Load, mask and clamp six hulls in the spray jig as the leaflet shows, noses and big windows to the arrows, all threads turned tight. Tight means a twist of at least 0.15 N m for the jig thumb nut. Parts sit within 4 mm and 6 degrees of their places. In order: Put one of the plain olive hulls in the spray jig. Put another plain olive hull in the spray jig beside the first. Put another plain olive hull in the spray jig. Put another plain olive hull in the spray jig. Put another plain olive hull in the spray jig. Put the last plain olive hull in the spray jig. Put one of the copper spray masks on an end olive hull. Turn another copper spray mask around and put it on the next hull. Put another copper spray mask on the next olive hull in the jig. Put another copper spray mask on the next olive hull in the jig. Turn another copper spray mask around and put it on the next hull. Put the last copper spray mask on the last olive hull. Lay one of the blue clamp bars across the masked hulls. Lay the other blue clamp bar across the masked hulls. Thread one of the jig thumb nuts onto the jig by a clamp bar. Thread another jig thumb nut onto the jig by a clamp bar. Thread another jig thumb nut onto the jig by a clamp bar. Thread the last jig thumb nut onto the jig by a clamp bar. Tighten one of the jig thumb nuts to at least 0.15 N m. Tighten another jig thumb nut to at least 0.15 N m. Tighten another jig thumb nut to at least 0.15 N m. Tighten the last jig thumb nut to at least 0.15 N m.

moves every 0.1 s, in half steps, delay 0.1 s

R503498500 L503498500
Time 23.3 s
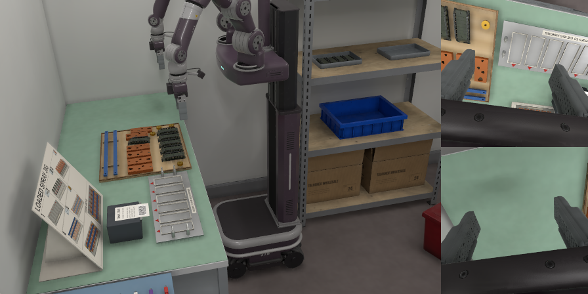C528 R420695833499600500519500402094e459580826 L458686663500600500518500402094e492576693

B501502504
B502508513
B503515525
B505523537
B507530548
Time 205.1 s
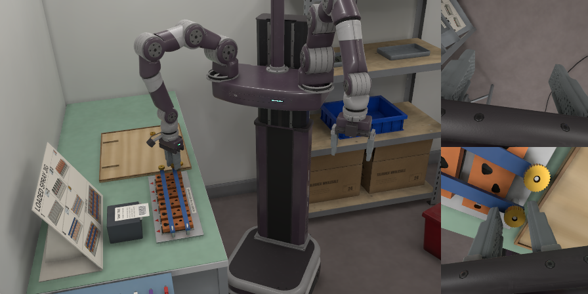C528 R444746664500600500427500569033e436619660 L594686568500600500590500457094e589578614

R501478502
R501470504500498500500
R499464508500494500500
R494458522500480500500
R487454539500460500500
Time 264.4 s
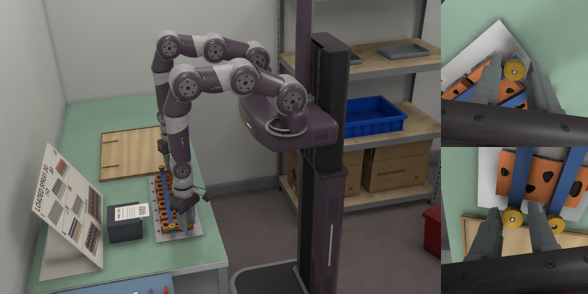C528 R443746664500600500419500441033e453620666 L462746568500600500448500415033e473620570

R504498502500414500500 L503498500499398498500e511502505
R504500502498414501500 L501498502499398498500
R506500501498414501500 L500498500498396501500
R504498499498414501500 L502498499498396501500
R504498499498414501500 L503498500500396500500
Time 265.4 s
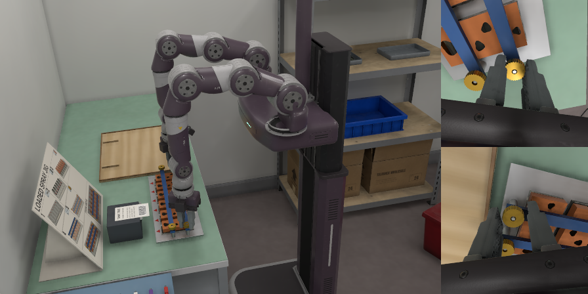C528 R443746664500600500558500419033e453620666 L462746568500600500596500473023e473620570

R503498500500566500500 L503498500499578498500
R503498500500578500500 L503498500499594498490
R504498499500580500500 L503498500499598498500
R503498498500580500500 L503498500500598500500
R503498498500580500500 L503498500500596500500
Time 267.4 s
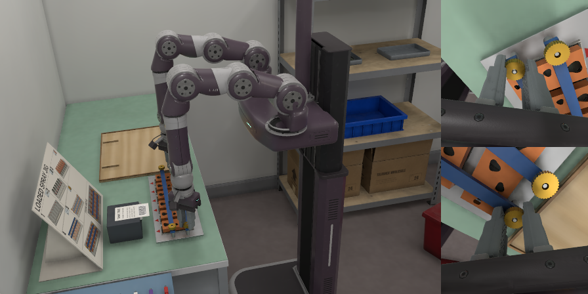C528 R443747664500600499420501560023e453620666 L462746568500600499415500553023e472620570

R503498500500516500500
L503498500500504500500
hold
hold
hold
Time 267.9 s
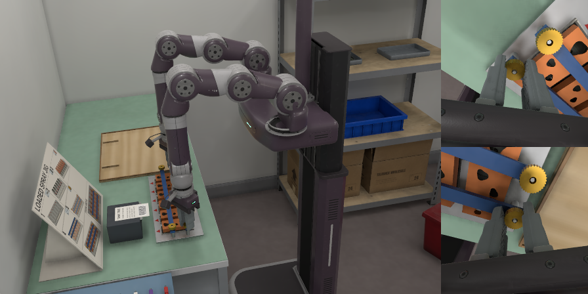C528 R443746664500600500434500575023e453620666 L462746568500600499431501572023e472620570

hold
hold
L505498504
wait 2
R506498501500534500500 L505498504500534500500
R506498501500564500500 L505498504500564500500
R507498503500548500500 L504498502501546502500
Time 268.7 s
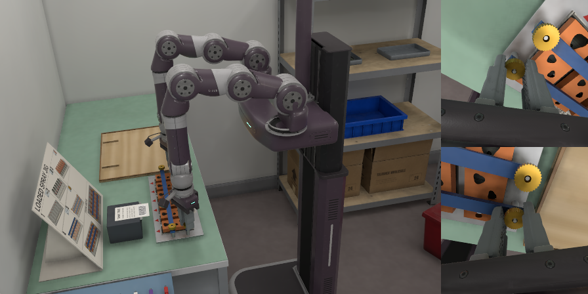C528 R443746664500600500448500586024e453620666 L462746568500600499445501583024e472620570

R506498501 L504498502501516502500
hold
hold
R506498501500500500513 L501498502500502500513
hold
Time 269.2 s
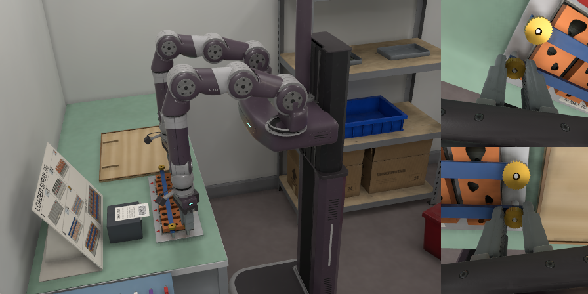C528 R443746664500600500461500592023e453620666 L462746568500600499456501590027e472620570

L506500501500500500500
hold
R504496499 L503496500
R503486500 L504486502
R506478501 L504476502
R507480500500492500500 L506478501500492500500
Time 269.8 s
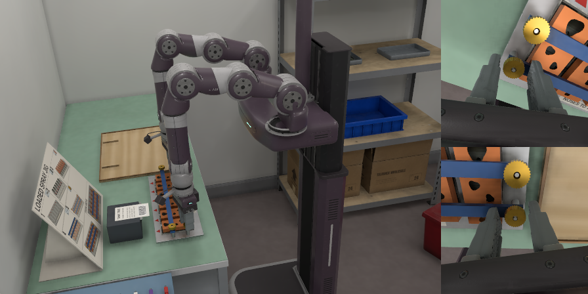C528 R443744664500600499461500592036e453617666 L462744568499600499456501590036e472617571

R506486501500484500500 L503486500500484500500
R500490500500482500500 L503492500500482500500
R499492498500480500500 L502492499500480500500
R499494498499472498500 L499494498500472500500
R501496502500466497500 L500498500500466500500
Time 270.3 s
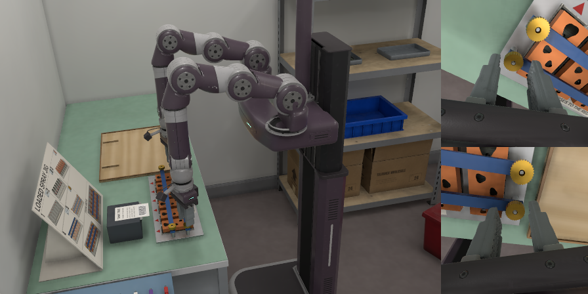C528 R443741664499600499446500584036e453615666 L462741568499600499442500582036e472615570

R498498501502466499500 L500500500500466500500
R500500500500466500500 L502500499500466500500
R500498500499460498500 L502496499500460500500
R500498500502438499500 L500498500500438500500
R497498500502416499500e509504499 L497500500500416500500e507504503
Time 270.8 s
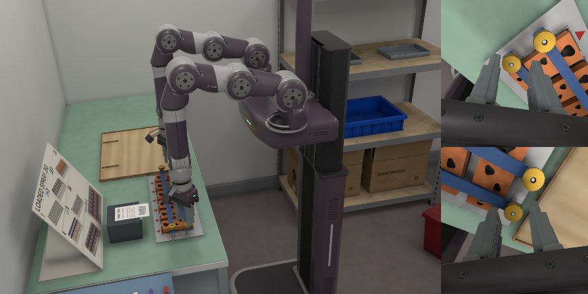C528 R442741664499600499422500563036e453615666 L461741568499600499420500559036e472615570

R494500499499406498500 L494500499500406500500
R497500500500404497500e511506502 L497498500500406500500e511504502
R494498499502404499500 L494496499500406500500
R497500500502406499500e513506498 L497500500502404499500e513506501
R493496497502406499500e514504499 L494498499503404500500e513504501
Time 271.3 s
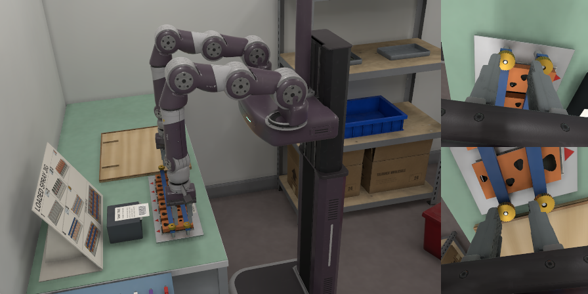C528 R441741664499600499402499480036e452615666 L460741568499600498403499476036e471615570

R497498500502404499500e514506499 L497500500503404500500e514506499
R496496501503404500500 L494496499502406499500
R497498500502404499500 L498498501503406498500
R494498499500404500500 L497498500504404499500
R494500499500404500500 L497500500503404500500
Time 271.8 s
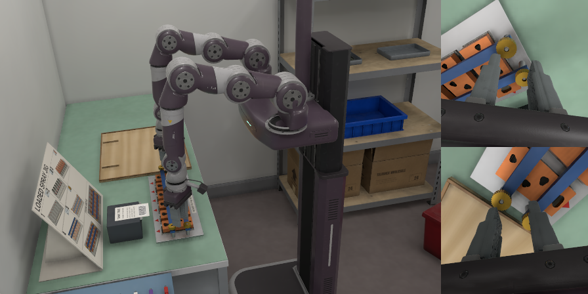C528 R438741663500600500465500406036e453616666 L457740567499600499469499405036e472615570

R494498499500404500500 L494500499501404502500
R494498499498404501500 L494498499501404502500
R494498499498404501500 L494498499500404500500
R494498499500404500500 L494498499500404500500
R496500498500404500500 L496498501501404502500
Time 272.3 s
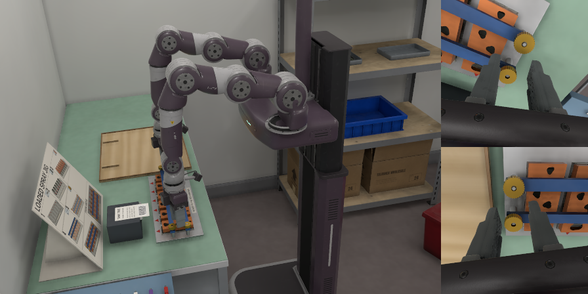C528 R437741663500600499546500411036e453616666 L455741567499600499550500414036e472616570

R496500498500404500500 L494498499501404502500
R494498499500404500500 L494498499500404500500
R494498499500404500500 L496498498500404500500
R494498499498404501500 L494498499501404502500
R494498499498402501500 L494498499501404502500
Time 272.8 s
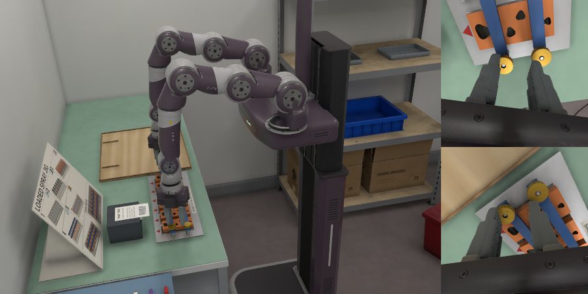C528 R434741662500600500600500493036e453617666 L453741567499600500600501497036e472616570

R494498499500402500500 L494498499500404500500
R494498499500404500500 L494498499500404500500
R494498499498404501500 L494498499501404502500
R494498499498404501500 L496498498501404502500
R494498499498406501500 L496498498500406500500
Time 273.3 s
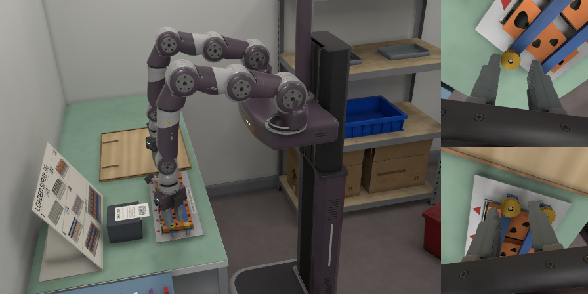C528 R432741662500600500565500576036e453617666 L451741566499600500562501578036e472617570

R496498501500414500500 L496500501500414500500
R498498501500436500500 L498500501500434500500
R499498498498458501500 L500498500500458500500
R500498500498480501500 L500498500498480501500
R501498502500494500500 L500498500
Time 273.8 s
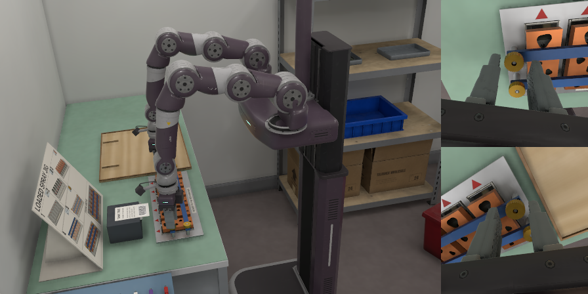C528 R431741662500600499509501600036e453618666 L450741566499600500505500600036e472617570

hold
R502498499
hold
hold
L502498499
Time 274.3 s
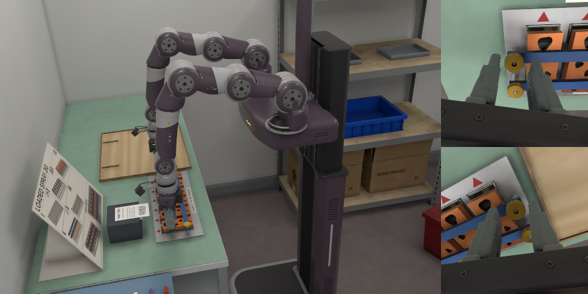C528 R431741662500600500508500600036e453618666 L450741566499600499504501600036e472617571

R504498499
L500498500
hold
hold
hold
R501508502 L504510499
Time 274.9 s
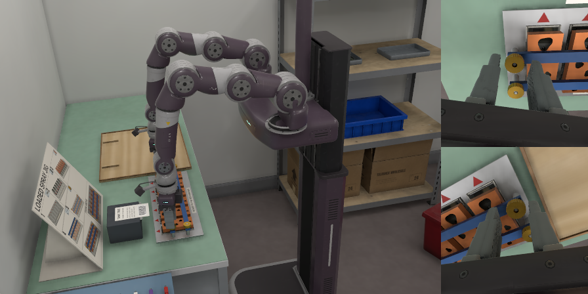C528 R431741662500600499508500600036e453617666 L450741566499600499504501600036e472617570

R502520503 L506520501
R502524503 L504524502
R503522500 L503522500
R500512500 L503512500
R503502500501498502500 L503502500
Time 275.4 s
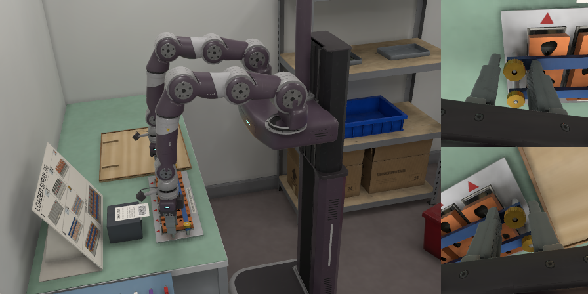C528 R431746662501600499508500600036e452622666 L450746566499600499504501600036e470622570

hold
hold
R503498500500500500480 L502498499501500502480
hold
L501498502500500500500
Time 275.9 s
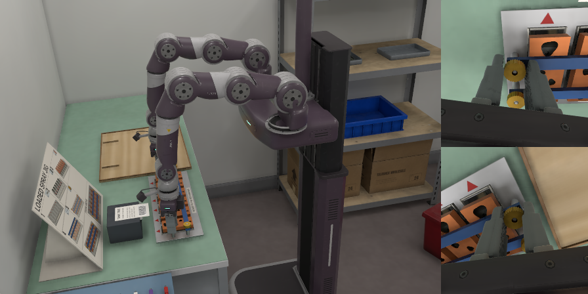C528 R431746662500600500507500600023e452622666 L450746566499600500504501600024e470622570

hold
R500498500500508500500 L500498500500508500500
R500498500500546500490 L500498500500546500500
R500498500500586500500 L500498500500586500490
R500498500500604500500 L500498500500604500500
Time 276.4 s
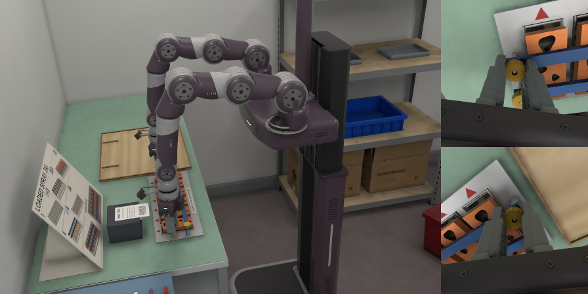C528 R431746662500600500541500591023e452623666 L450746566499600500538501593024e470622570

R500498500500608500500 L501498502497608500500
R500498500500608500500 L501498502497608500500
R500498500502608499500 L501498502500608500500
R500498500502608499500 L501498502500608500500
R502498499500608500500 L501498502499608498500
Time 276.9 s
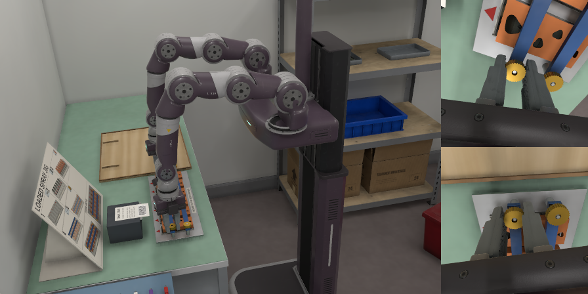C528 R431746662500600500598500522023e452623666 L450746566499600499597501525023e471622570

R502498499500608500500 L501498502499608498500
R502498499502606499500 L504498502500608500500
R502498499502606499500 L504498502500608500500
R502498499500608500500 L504498502499608498500
R502498499500608500500 L504498502499608498500
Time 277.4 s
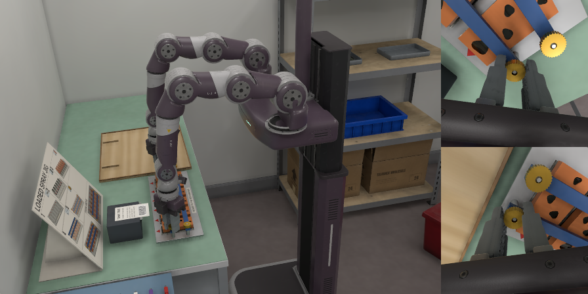C528 R431746662500600500569500427023e452623666 L450746566499600500571501430023e471622570

R502498499500608500500 L504498502499608498500
R502498499500608500500 L503498500499608498500
R502498499500608500500 L503498500499608498500
R502498499500608500500 L503498500497608500500
R502498499502608499500 L504498499498608501500
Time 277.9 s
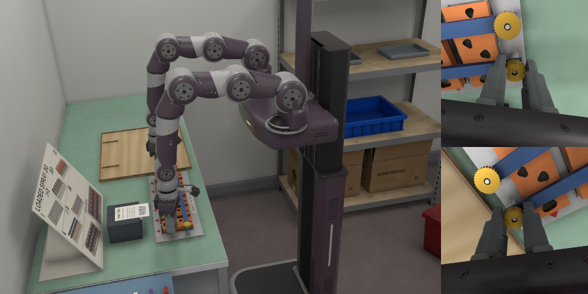C528 R431746662500600499472499404023e452623666 L450746566499600500476499403023e471623570

R502498499502608499500 L504498499500608500500
R502498499501608502500 L504498499499608498500
R502498499501608502500 L504498499497608500500
R502498499500606500500 L504498499497608500500
R502498499500608500500 L502498499499608498500
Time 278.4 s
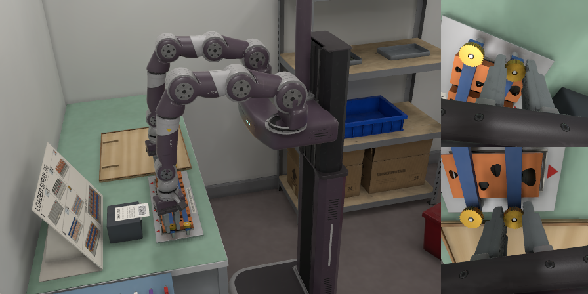C528 R431747662500600500403500475023e452623666 L450746566499600500404499471023e471623570

R502498499502608499500 L502498499500608500500
R502496499502608499500 L502498499500608500500
R502496499501608502500 L502498499498608501500
R502496499501608502500 L502498499498608501500
R502496499500600500500 L502498499498600501500
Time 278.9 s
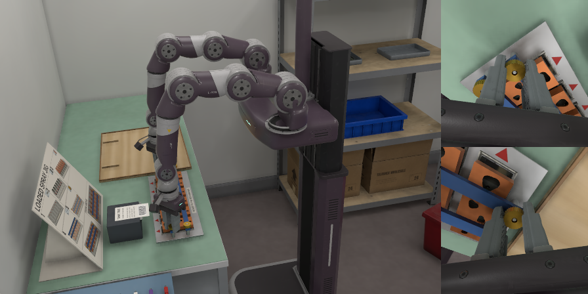C528 R431747662500600500429500570023e452623666 L450746566499600500426499567023e471623570

R502496499500560500500 L502498499500562500500
R502496499500520500500 L502498499500522500500
hold
hold
R502496499500454500510 L502498499500454500510
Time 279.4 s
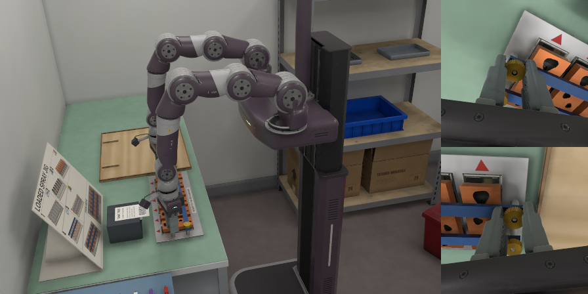C528 R431747662500600500460501592023e452623666 L450747566499600500457500590023e471623570

R502496499500408500500 L502498499500408500500
R502498499500394500500 L502498499500392500500
R503500500498392501500 L503498500500392500500
R504498502498392501500 L504498502500392500500
R502498503500392500500 L501498502501392502500
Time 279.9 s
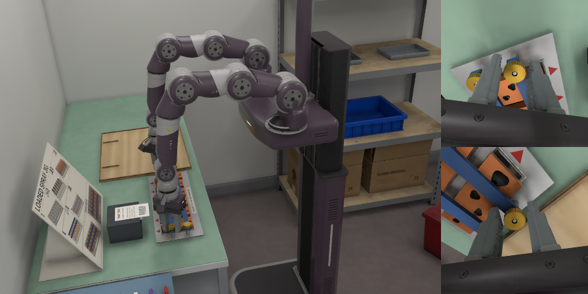C528 R431746662500600500404500529033e452623666 L450746566499600499403499526033e471623570

R501498502500392500500 L501498502501392502500
R502498499499392498500 L503498500500392500500
R502498499500392500500 L503498500500392500500
R503500500500392500500 L503498500503392500500
R503498500500394500500 L502498499503394500500
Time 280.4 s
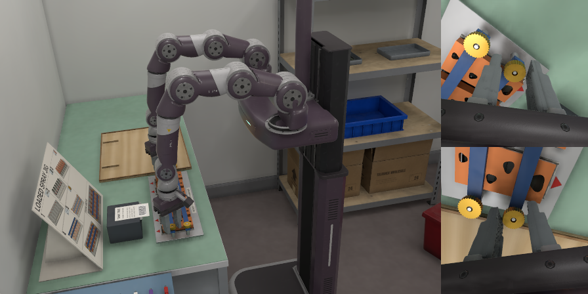C528 R431746662500600500426500432033e453623666 L450746566499600499429499430033e471623570

R503498500497394500500 L500498500500394500500
R503498500497392500500 L501498502500392500500
R501498502500392500500 L503498500501392502500
R501498502500392500500 L503498500501392502500
R502498499500392500500 L503498500500392500500
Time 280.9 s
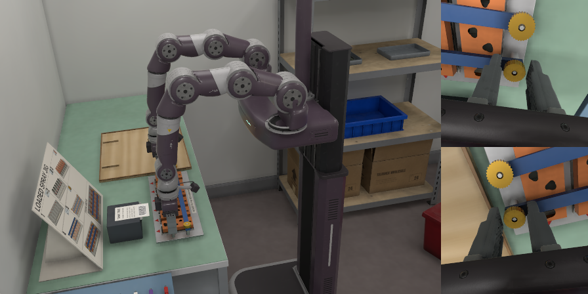C528 R431746662500600500520500402033e453623666 L450746566499600499523500403033e471623570

R502498499498392501500 L503498500502392499500
R502498499498392501500 L503498500501392502500
R501498502498392501500 L500498500501392502500
R501498502500392500500 L501498502501392502500
R503498500500392500500 L503500500501392502500
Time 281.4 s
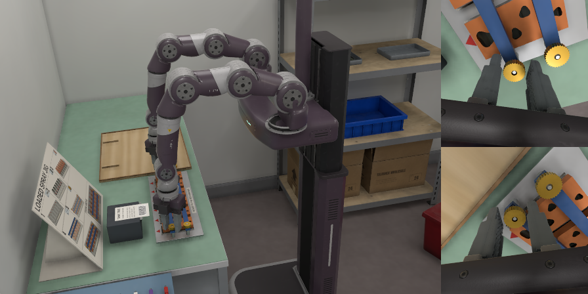C528 R431746662500600500597499477033e453623666 L450746566499600499598501481033e472623570

R503498500498392501500 L503500500501392502500
R503498500498392501500 L502498499500392500500
R503498500500392500500 L500496500500394500500
R502498499500392500500 L501498502501394502500
R500498500498394501500 L503498500501392502500
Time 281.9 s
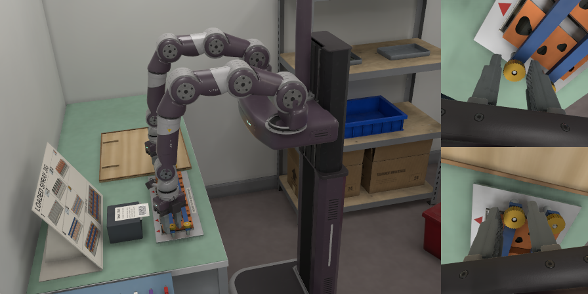C528 R431746662501600500576499565033e453623666 L450746566499600499574501567033e472623570

R501498502498394501500 L502498499501392502500
R503498500498400501483 L500498500501400502482
R502498499498438501500 L501498502500438500500
R500498500500486500500 L503498500500488500500
R500498500500544500500 L503498500500544500500
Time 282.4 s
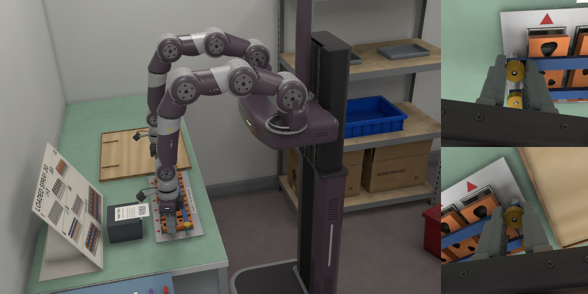C528 R432746662501600500509500600023e453623666 L450746566499600499505501600024e472623570

R500498500501588502500 L503498500499588498500
R500498500501606502490 L503498500499606498500
R500498500500608500500 L503498500500608500500
R500498500500610500500 L503498500500608500500
R500498500502610499500 L503498500500608500500
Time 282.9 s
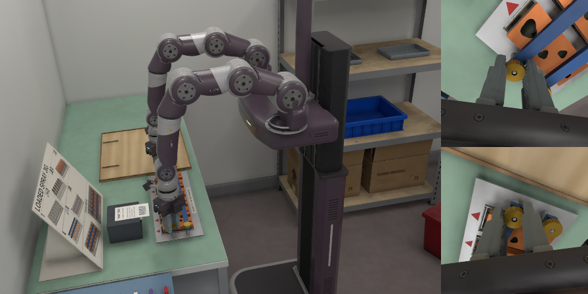C528 R431746662500600499580500559023e453623666 L450746566499600500579501562023e472623570

R500498500502608499500 L503498500497608500500
R500498500502608499500 L503498500497608500500
R501498502500610500500 L503498500500608500500
R501498502500610500500 L503498500500608500500
R503498500502608499500 L503498500499608498500
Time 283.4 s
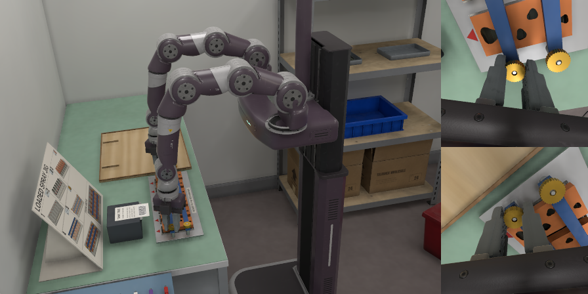C528 R431746662500600499592500461023e453623666 L450746566499600500593501464023e472623570

R503498500502608499500 L503498500499608498500
R503498500500608500500 L503498500499608498500
R502498499500608500500 L503498500498608501500
R502498499502608499500 L503498500498608501500
R502498499502608499500 L503498500499606498500
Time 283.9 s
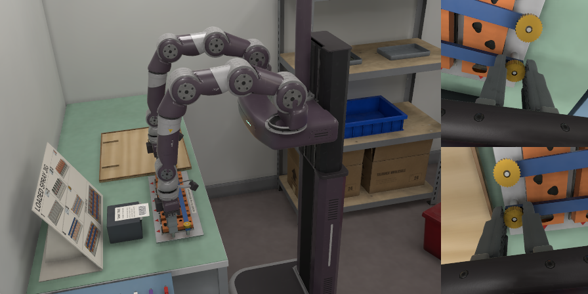C528 R431746662500600500503500400023e453623666 L450746566498600500506500400023e472623570

R502498499501608502500 L503498500499606498500
R502498499501608502500 L503498500497608500500
R502498499500606500500 L503498500497608500490
R502498499500608500500 L503498500500608500500
R502498499500608500500 L503498500500608500500
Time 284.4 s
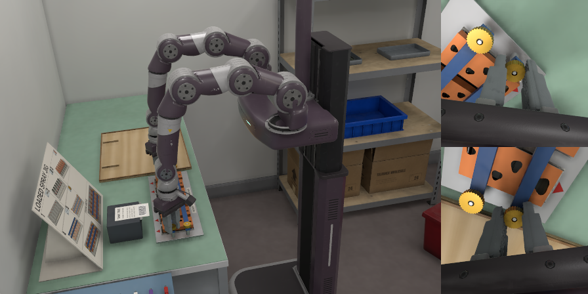C528 R431746662500600500422500438023e454623666 L450746566499600499424499435023e472623570

R502498499500608500500 L503498500499608498500
R502498499500608500500 L503498500497608500500
R502498499500608500500 L503498500498608501500
R502498499502608499500 L503498500500608500500
R502498499502608499500 L503498500500608500500
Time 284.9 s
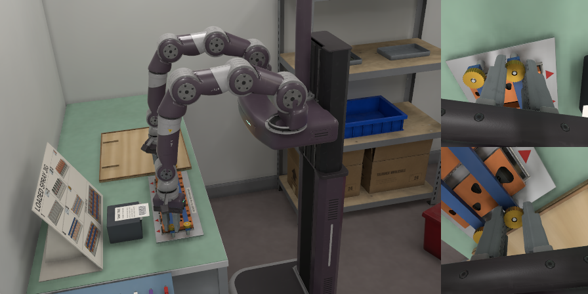C528 R431747662500600500407500536023e454623666 L450746566499600499405499532023e472623570

R502498499500608500500 L503498500499608498500
R502498499500600500500 L503496500499600498500
R502496499500562500500 L503496500500562500500
L503496500500522500500
hold
